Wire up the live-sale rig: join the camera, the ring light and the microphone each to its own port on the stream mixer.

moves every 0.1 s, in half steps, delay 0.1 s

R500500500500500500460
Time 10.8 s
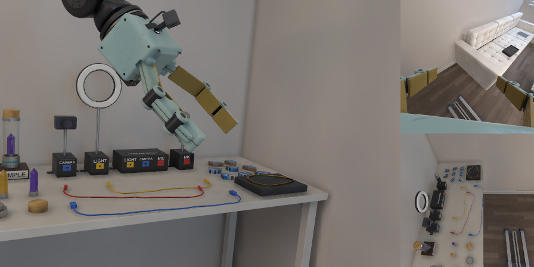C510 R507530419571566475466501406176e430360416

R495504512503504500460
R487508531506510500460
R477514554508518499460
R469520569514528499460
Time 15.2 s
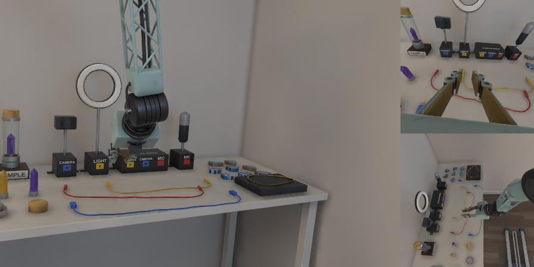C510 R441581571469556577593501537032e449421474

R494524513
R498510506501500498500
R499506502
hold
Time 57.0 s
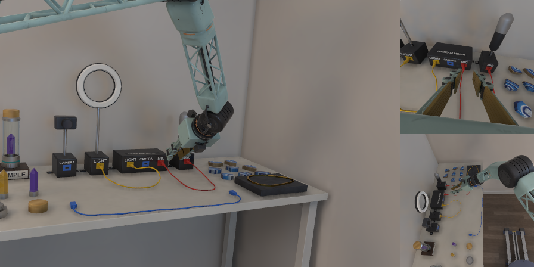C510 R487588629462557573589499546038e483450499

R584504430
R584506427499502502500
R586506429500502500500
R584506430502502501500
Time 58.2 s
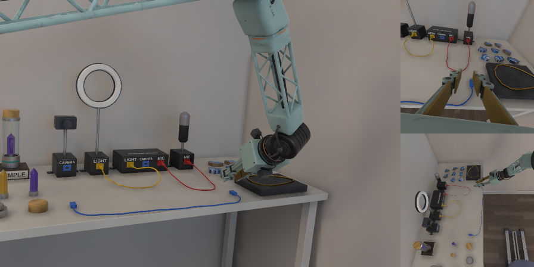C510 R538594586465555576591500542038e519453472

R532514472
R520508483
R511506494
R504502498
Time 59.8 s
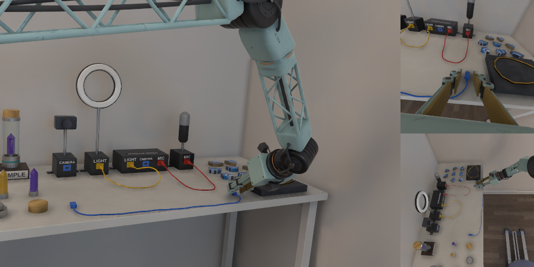C510 R540605593462555574589501545038e519467477

R495510509
hold
hold
hold
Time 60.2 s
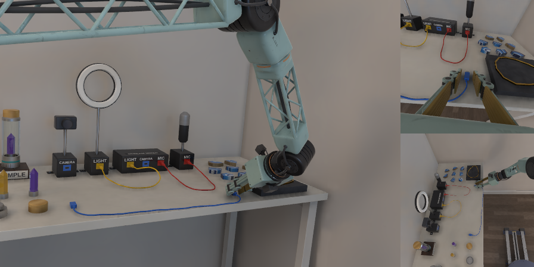C510 R539606594463555575589500545038e519467478

R499504502500500500490
R499504502500500500490
R499504502500500500490
hold
R500504500500500500472
hold
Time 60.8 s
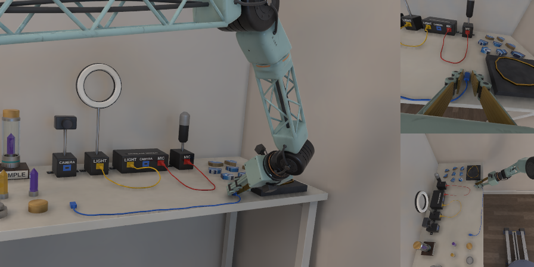C510 R539606594463555574589500545025e518467478

hold
R500502500
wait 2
R492484503
R481466507
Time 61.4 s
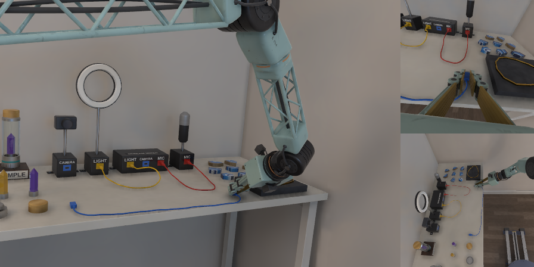C510 R539606594463555575589500545016e518467478

R460448516
R441444525500498500500
R420456534
R406474538499496502500
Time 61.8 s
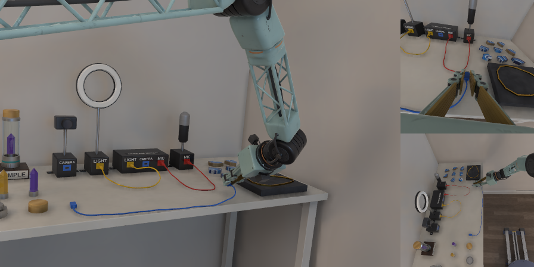C510 R529596598463555575590499545016e510455482

R400490543
R397498543500496500500
R398504541502496501500
R398502541502496501500
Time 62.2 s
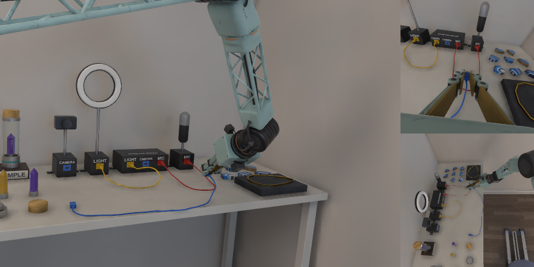C510 R508594607462555574589500546016e498451490

R398502541
R397502543500496500500
R400502543
R398502544
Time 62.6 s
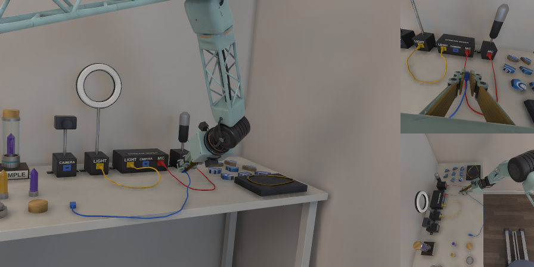C510 R487594615460555573588500548016e485450498

R404504546
R410510552
R427514553
R445514551
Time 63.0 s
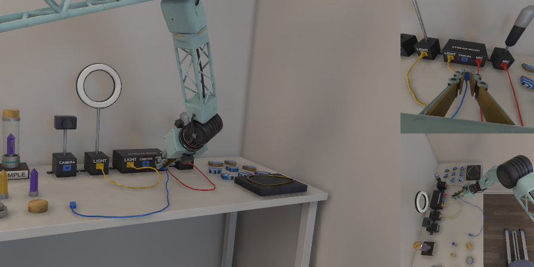C510 R467596626459555573587500549016e472452505

R466514539
R481514528
R493506515
R499502507
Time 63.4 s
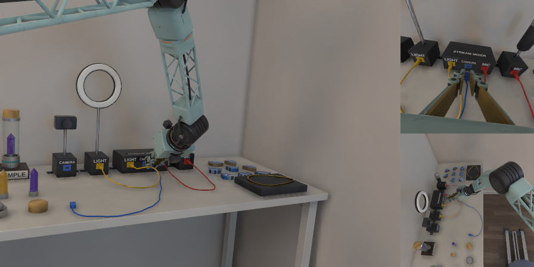C510 R460599633459555573587500549016e468456509

hold
hold
R500500500
hold
R499500502
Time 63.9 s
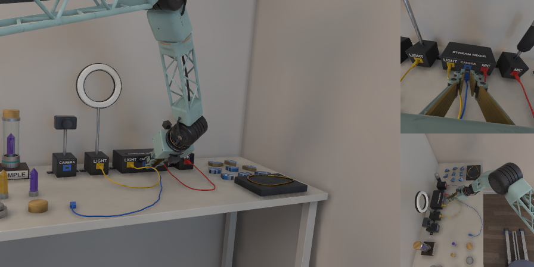C510 R460599634459555573587500549016e468456509

R495500506
R491498513
R490500518
R490500518
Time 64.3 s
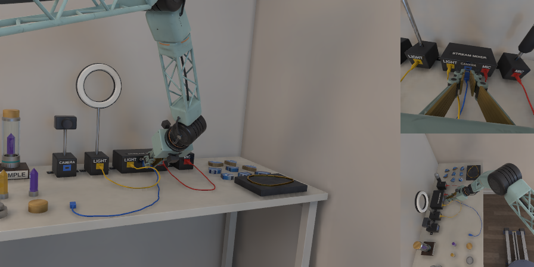C510 R459599636459555573587500549016e467457510

R493500515
R494500510
R495500509
R494500510
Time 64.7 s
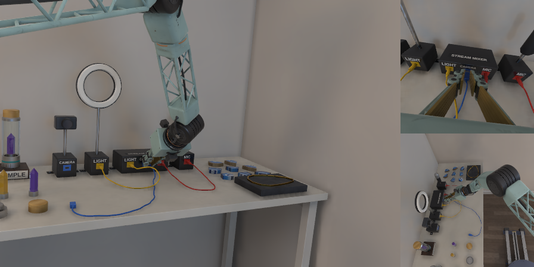C510 R458599638459555573587500549016e465458510

R493500515
R491500516
R490500521
R490500521
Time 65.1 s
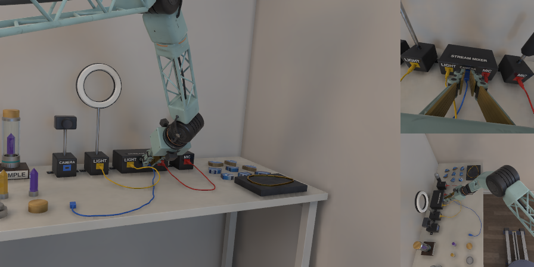C510 R457599639459556572587501549016e465459511

R487500524
R489500522
R489500522
hold
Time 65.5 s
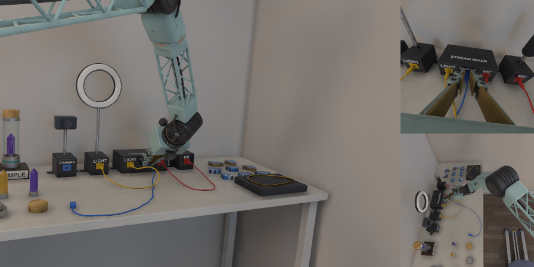C510 R457599640460557572587501549016e464459511

hold
R494500513
R498500506
R499500502
R500500497
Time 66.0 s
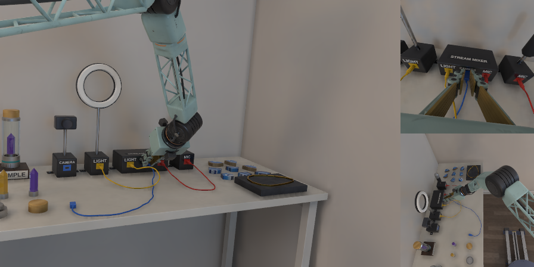C510 R457599640460556573587500549016e464459511

R500500497
hold
hold
R500500497500500500521
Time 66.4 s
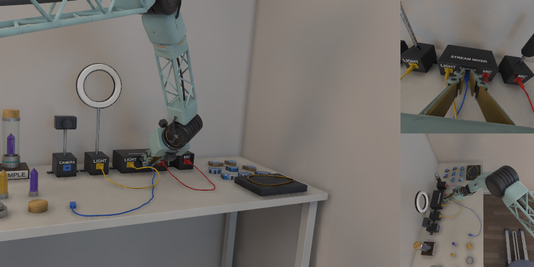C510 R457599640459555573587500549016e465459511

hold
R498498499
R499498502
hold
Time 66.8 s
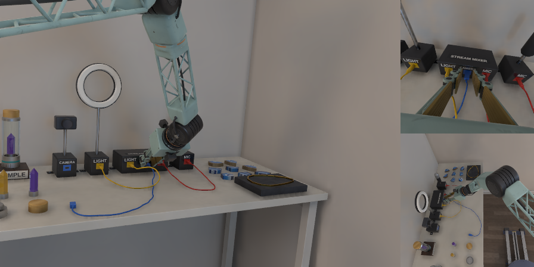C510 R457599640460555573587500548037e465459511

hold
R504492493
R510478479
R513462461
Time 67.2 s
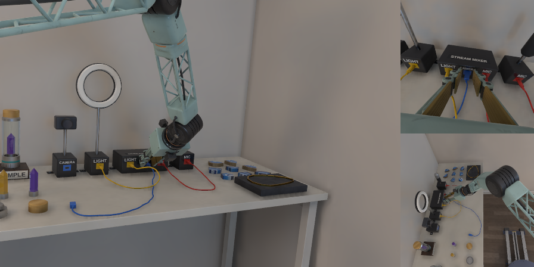C510 R457598639460555573588500548037e465456510

R513454440497500500500
R503456420497500500500
R489468403497500500500
R474486395497500500500
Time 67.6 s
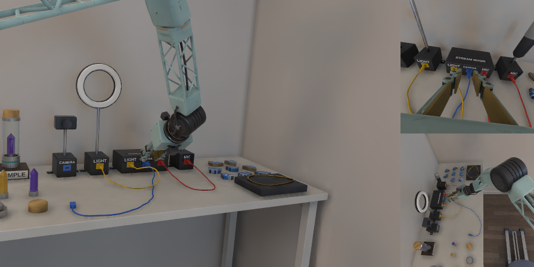C510 R459589625461555574588499547037e467441504

R464498395497500500500
R460502396496500502500
R457504397494500500500
R456506395
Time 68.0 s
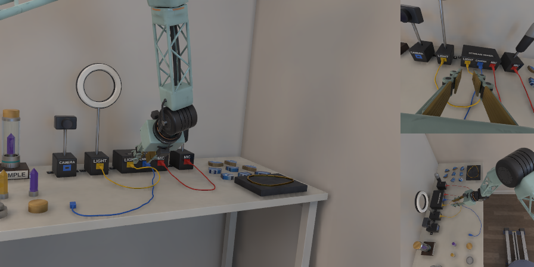C510 R452588603464556575590499544037e465430499

R456506395494500500500
R457506397
R457504397496500502500
R459506398496500502500
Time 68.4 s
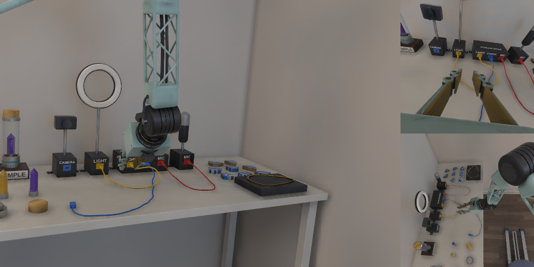C510 R444588582466557575591499542037e463424497

R457508397
R457506397496498502500
R459504395496500502500
R457506397
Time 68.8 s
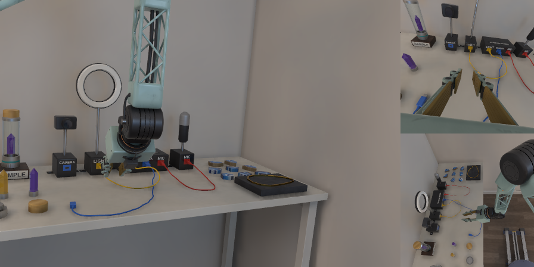C510 R436589560467559574591499541037e462422496

R459508398
R460514399499498502500
R460518399
R463520412
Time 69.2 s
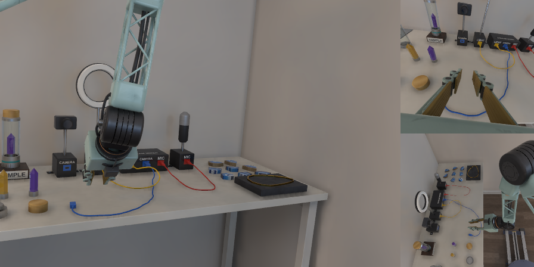C510 R427591539469559574592499540037e463426498

R469520426
R476518442
R484516460
R488510477
